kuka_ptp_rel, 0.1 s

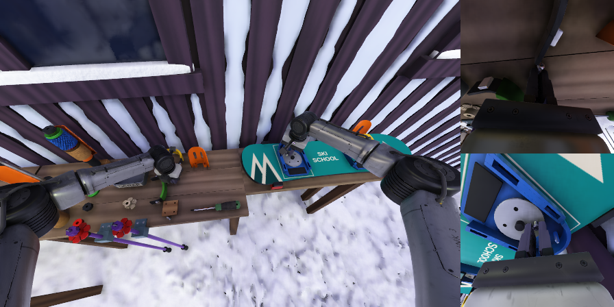R joints 80 41 -94 71 87 -77 70, 625 -326 73, -1 1 -100, 64 77 1, 10. L joints 82 35 -109 84 86 -66 35, 569 212 12, 0 0 -100, -28 -96 0, 3. Torso joints 300. Base. Head -6 55. Camera 232 -8 659, 57 -6 -82, -11 -99 0

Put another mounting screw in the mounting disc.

R: PTP_REL {A1 -0.10, A2 -0.04, A3 0.00, A4 -0.07, A5 -0.03, A6 0.08, A7 -0.02}
R: GRIP(0.3)
L: GRIP(0.3)
